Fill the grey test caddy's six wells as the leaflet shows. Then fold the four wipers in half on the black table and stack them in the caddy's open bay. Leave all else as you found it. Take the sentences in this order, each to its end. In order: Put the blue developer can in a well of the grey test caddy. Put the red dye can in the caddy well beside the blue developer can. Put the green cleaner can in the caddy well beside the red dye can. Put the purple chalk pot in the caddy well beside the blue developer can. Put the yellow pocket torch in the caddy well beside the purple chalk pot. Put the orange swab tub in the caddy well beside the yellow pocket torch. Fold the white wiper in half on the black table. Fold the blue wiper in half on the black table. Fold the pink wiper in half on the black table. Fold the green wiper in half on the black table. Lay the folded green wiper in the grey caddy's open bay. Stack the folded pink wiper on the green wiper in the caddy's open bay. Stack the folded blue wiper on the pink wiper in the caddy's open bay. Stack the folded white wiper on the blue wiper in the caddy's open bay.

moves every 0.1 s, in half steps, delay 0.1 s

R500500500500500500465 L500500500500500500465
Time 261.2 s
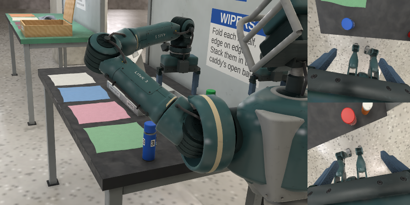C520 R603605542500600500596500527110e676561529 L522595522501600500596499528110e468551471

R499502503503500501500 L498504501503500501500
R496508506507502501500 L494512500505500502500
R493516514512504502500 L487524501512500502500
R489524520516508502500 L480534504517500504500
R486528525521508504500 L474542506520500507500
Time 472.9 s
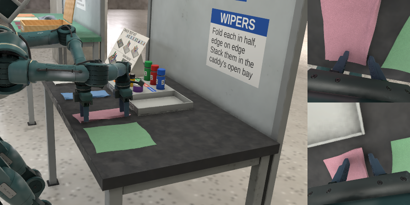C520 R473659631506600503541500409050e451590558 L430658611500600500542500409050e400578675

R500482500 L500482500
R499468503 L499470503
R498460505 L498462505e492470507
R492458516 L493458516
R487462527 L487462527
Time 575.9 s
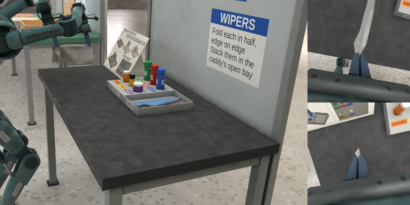C520 R412609768526596511541500409003e400570689 L369608750525596511541500409002e317549808

hold
hold
hold
hold
hold
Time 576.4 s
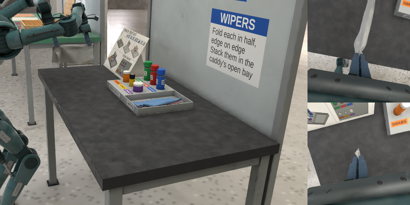C520 R412609768526596511541500409003e400570689 L369608750525596511541500409002e318549808

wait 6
B500499500
B501496500
L500500500 B501493500
R502500499 B502491500
B502488500
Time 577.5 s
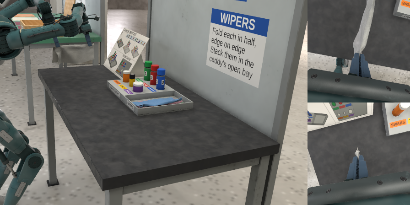C520 R414609767526596511541500409003e401570688 L371608748525596511541500409002e319549807

B503486500
B503483501
B504480501
B504478500
B505476500
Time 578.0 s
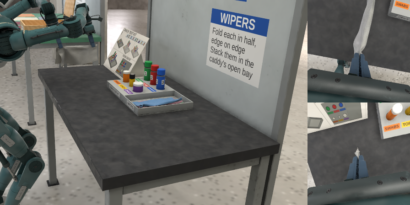C520 R420609761526596511542499409003e406570682 L377608742525596511541500409002e324549801

B505474500
B505472501
B506470501
B506468501
B506466500
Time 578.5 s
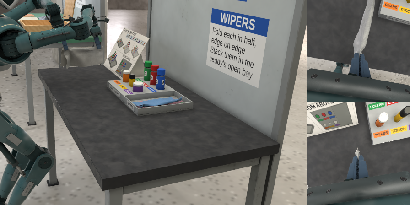C520 R431609748526596511542500409003e419570668 L389608729525596511541500409002e337549788

B507465500
B507464500
B507463501
B507462501
B508461501
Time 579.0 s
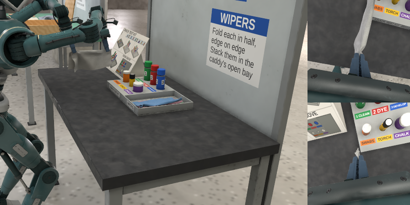C520 R445609734525596511542500409003e433570654 L402608715525596511541500409002e350549773

B508460500
B508460500
B507460501
B507460501
B508461501
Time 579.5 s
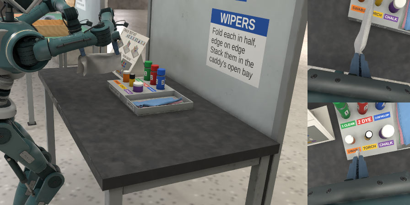C520 R460609718525596511542500409003e448570638 L417608699525596511541500409002e365549757

B508461501
B507461501
B507462500
B507464500
B507464501
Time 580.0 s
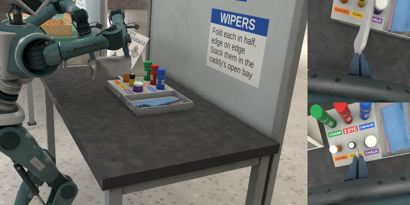C520 R475609703525596511542500409003e463570623 L432608684525596512542500409002e380549742

B507465501
B506467500
B506469500
B506471501
B505473501
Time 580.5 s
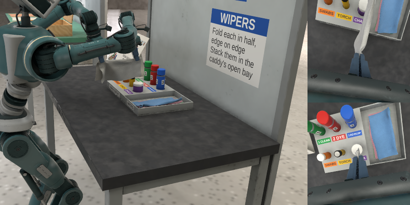C520 R486609691525596511542500409003e473570612 L443608672525596512542500409002e390549731

B505474500
B505476500
B504479500
B503482501
B503484501
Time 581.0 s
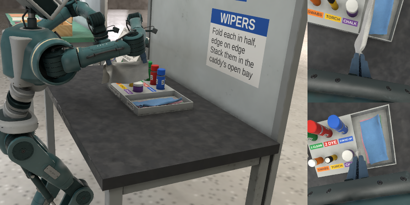C520 R496609681525596511543500410003e484570601 L453608662525596512542500409002e400549720

B503487500
B502490500
B501492500
B501494500
hold
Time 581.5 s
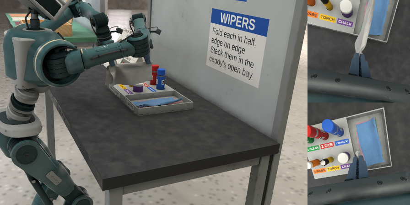C520 R499609677525596512543500410003e488570597 L457608658525596512542500409002e404549716

hold
hold
hold
hold
hold
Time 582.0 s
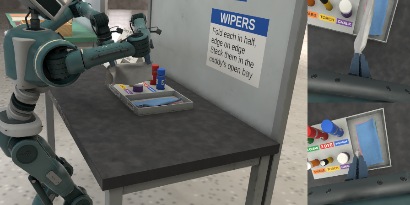C520 R499609677525596511543500410003e488570597 L457608658525596512542500409002e404549716

hold
hold
hold
hold
hold
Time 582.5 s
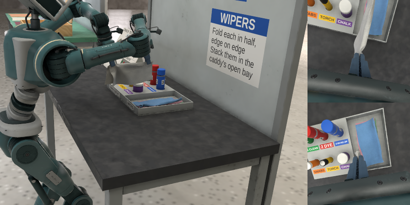C520 R499609677525596511543500410003e488570597 L457608658525596512542500409002e404549716

hold
hold
hold
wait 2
R505502502 L505502502
R513504506 L513504506
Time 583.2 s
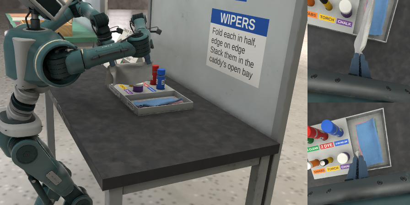C520 R499609677525596511543500410003e488570598 L457608658525596512542500409002e404549716

R522508513 L522508513
R530512516 L530510516
R537514517 L535514518
R540514518 L538514519
R540514518 L540514518
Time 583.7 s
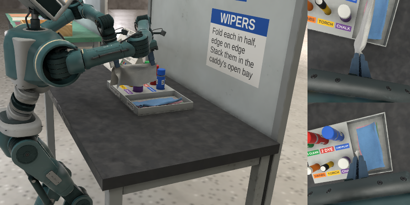C520 R507612681525596511543499410003e487572602 L464611662525596512542500409002e407553716

R538514519502502499500 L540514518
R538512519 L538512519
R540512518 L538512519
R538514519 L538514519
R538514519500500500500 L538514519
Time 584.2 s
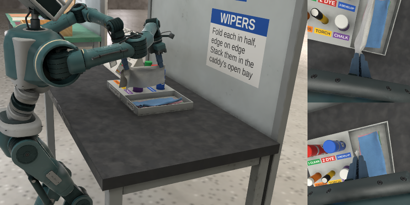C520 R518616686525596511542500409003e485574609 L475615667525596512542500409002e410557715

R540516518 L538516519
R538518519 L537516517
R533520517 L532520515
R527522513 L527522513
R521518509 L521518509
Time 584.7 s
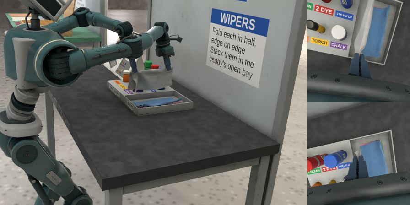C520 R527621691525596511542500409003e479577619 L485620672525596512542500409002e413562713

R514512507 L513512506
R506506504 L506506504
hold
hold
hold
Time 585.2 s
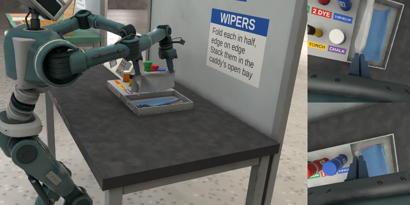C520 R530623692525596511542500409003e478578621 L487622673525596512542500409002e414563713

hold
hold
hold
hold
hold
R500504500 L500504500
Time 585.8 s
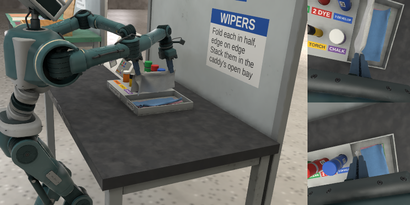C520 R530623692525596511542500409003e478578621 L487622673525596512542500409002e414563713

R502510499 L501510497
R501518497 L501518497
R501524497 L501524497
R503528497 L502528495
R502530495 L504530494
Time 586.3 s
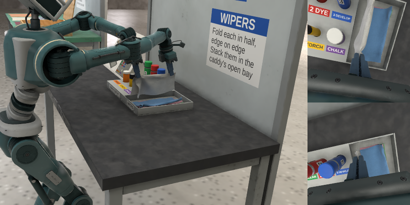C520 R530628691525596511542500409003e479580620 L487627672525596512542500409002e415566713

R504528490 L505528491
R507526486 L506526487
R509524485 L507524484
R508524484 L508524482
R510522481 L509524479
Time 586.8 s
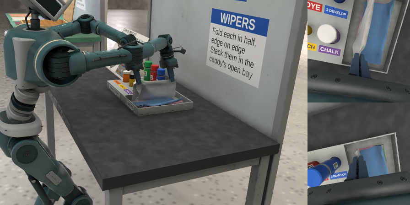C520 R532635688525596511542500409003e482584615 L489634668525596512542500409002e418569710

R511522478 L510522481
R509522479 L510522481
R509522479 L509522479e511506480
R510522481 L509522479
R511522480 L509520479
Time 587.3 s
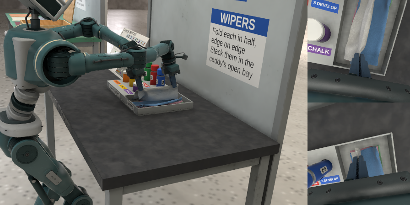C520 R534641682525596511542500409003e486587609 L492640663525596512542500409002e422572705

R510522481 L511522478
R509522479 L511522480
R509522479 L509522479
R511522480 L510522481
R511522480 L510522481
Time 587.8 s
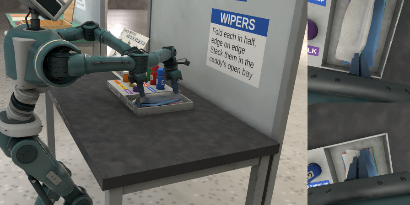C520 R537647677525596511542500409003e488589605 L494646658525596512542500409002e424575700

R511520478 L509520479
R509518479 L508518477
R510514481 L509514479
R507510484 L507510486
R504508490 L504508490
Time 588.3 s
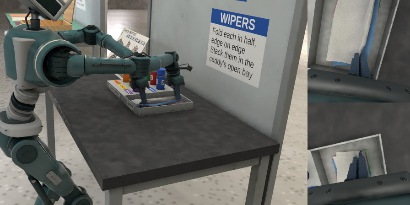C520 R539652671525596511542500409003e489592600 L496651652525596512542500409002e427580694

L502504495
hold
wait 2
R500500500500502500540 L500500500500500500540
R500500500500502500540 L500500500500500500540
R500500500500500500540 L500500500500500500540
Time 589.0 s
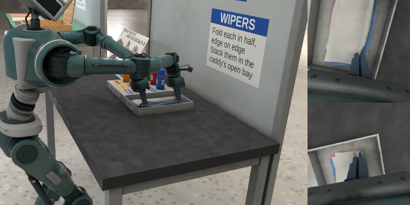C520 R540652671525596511541500409010e489592599 L497651652526596512542500409007e427580693

R500500500500500500536 L500500500500500500539
hold
hold
hold
hold
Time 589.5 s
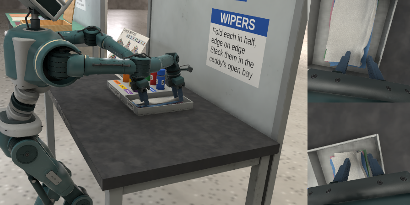C520 R540652670525596511541500409050e489592599 L497651652526596512542500409050e427580693

hold
hold
R500490500 L500490500
R500480500 L500480500
R500464500 L500464500
R497454499 L497454499
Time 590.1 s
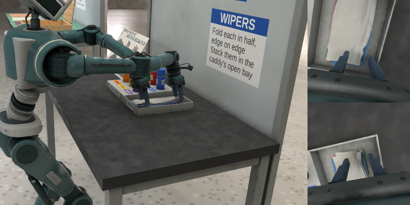C520 R540648671525596511541500409050e490590599 L497647651526596512542500409050e427578693

R492450497 L490450497
R484452493 L484454493
R472460490 L472462490
R460470486 L460472486
R452478483 L452478483
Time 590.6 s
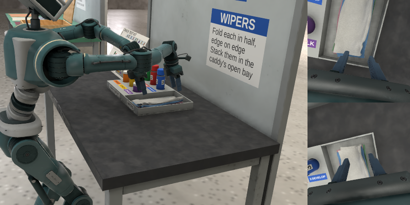C520 R534637668525596511541500409050e491584593 L491636649526596512542500409050e425570696

R447482481 L448480482
R444484479 L445482481
R445484481 L445484481
R447482481 L445484481
R447482481 L447482481
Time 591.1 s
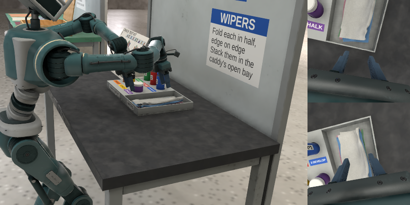C520 R519632663525596512541500409050e493581583 L476631644526596512542500409050e421564700

R449484480 L449484482
R452486483 L453486485
R465490488 L465490488
R477494492 L477492492
R490496496 L490496496
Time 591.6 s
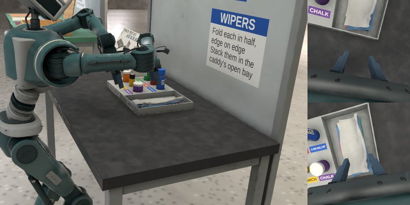C520 R508628659525596512541500409050e493580578 L465627641525596512542500409050e419560701

hold
hold
hold
R506502504500498500460
R511504506500498500460
R522506511500500500460
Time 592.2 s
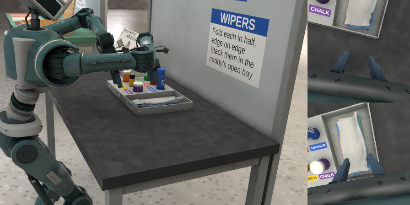C520 R508628660525596512542500409040e493580579 L465627641525596512542500409050e419560701

R529508514500500500465
R533508517
R535508518
R537508517
R539510517
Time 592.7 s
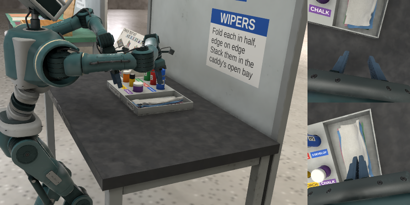C520 R517630664525596512542500409000e492581584 L465627641525596512542500409050e419560701

R537510517
R537510517
R537512517
R536514515
R535516516
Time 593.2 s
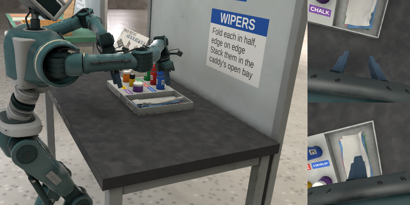C520 R527633668525596511542500409000e491583591 L465627641525596512542500409050e419560701

R534518514
R534520514
R533522512
R531522511
R528522510
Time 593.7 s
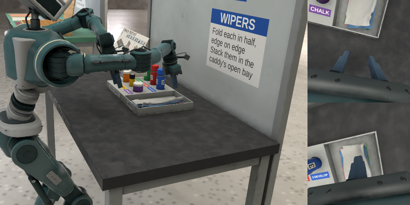C520 R535638671525596511542500409000e490585598 L465627641525596512542500409050e419560701

R521516509
R515510505
hold
hold
hold
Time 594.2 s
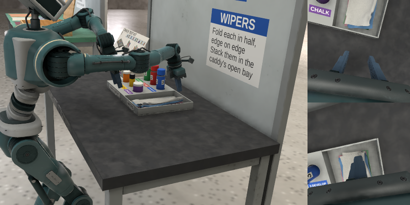C520 R540642673525596511542500409000e488587603 L465627641525596512542500409050e419560701

R500504500
R502508499
R504512498
R503516497
R503520497
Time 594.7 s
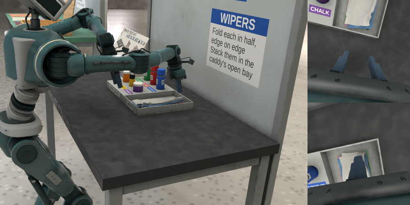C520 R541644673525596511542500409000e488589603 L465627641525596512542500409050e419560701

R505522496
R504522494
R504522494
R504520494
R504518494
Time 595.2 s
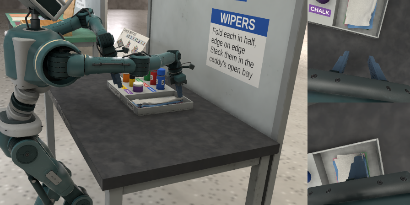C520 R542650672525596511542500409000e489592602 L465627641525596512542500409050e419560701

R505518491
R503518492
R502514495
R501510497
hold
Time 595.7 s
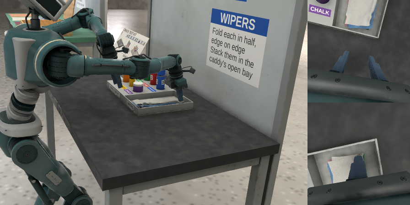C520 R543654670525596511542500409000e489593601 L465627641525596512542500409050e419560701

hold
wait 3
R500492500
R500482500
R500468500
R500458500500500500540
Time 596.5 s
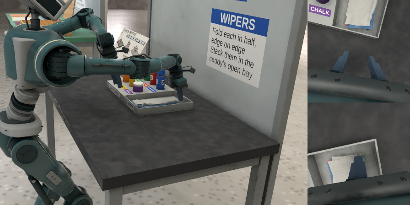C520 R543652670525596511542500409000e489592600 L465627641525596512542500409050e419560701

R497452499500500500540
R497448497500500500540
R491454495500500500538
R483458494
R472466490
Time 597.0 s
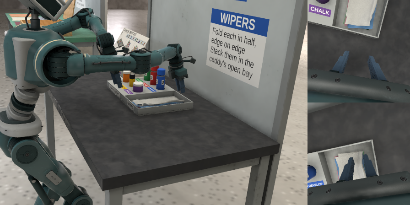C520 R541639669525596512542500409034e490586597 L465627641525596512542500409050e419560701

R466470486
R459478484
R455480484
R452482483
R453482480
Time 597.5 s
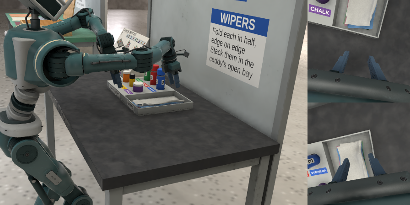C520 R531632665526596512542500409050e492582587 L465627641525596512542500409050e419560701

R453480480
R452480483
R452480483
R454482482
R456482483
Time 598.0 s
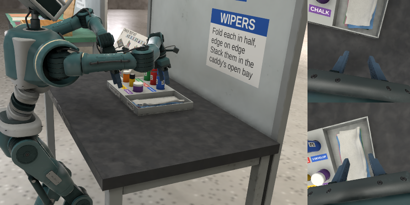C520 R518626660526596512542500409050e493579579 L465627641525596512542500409050e419560701

R460484486
R469488489
R482494492
R490496497
hold
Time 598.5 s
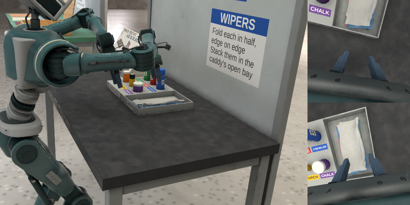C520 R509623657525596512542500409050e493578576 L465627641525596512542500409050e419560701

hold
hold
B499500500
B494500500
B483500500
B470500500
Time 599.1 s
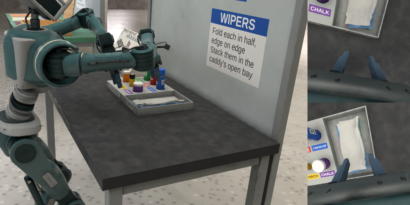C520 R508623657525596512542500409050e490578575 L464627640525596511542500409050e417560699

B458500499
R497498497 B449500499
B442500499
B437500500
B435500500
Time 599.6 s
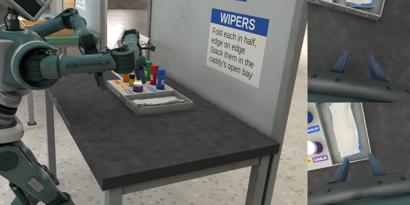C520 R489623644525596512542500409050e472578563 L445627627525596511542500409050e400560688

B436500499
B440500499
B446500500
B454500500
B463500499
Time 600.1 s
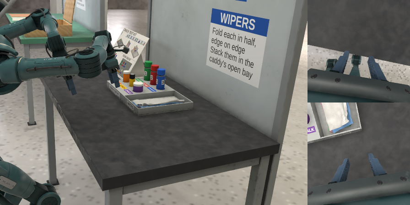C520 R459623624525596512542500409050e440578542 L414627607525596512542500409050e367560667

B475500499
B487500500
hold
hold
hold
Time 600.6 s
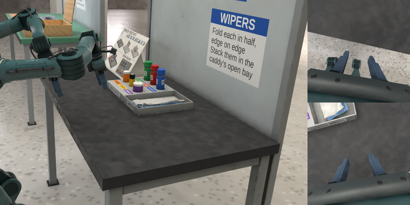C520 R451623619525596512541500409050e434578538 L407627602525596512542500409050e362560663

hold
hold
hold
hold
hold
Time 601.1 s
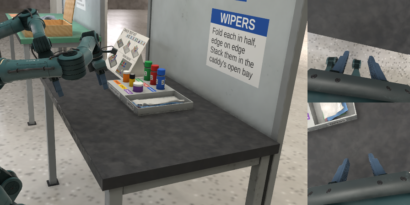C520 R451623619525596512541500409050e434578538 L407627602525596511542500409050e362560663

hold
hold
hold
hold
hold
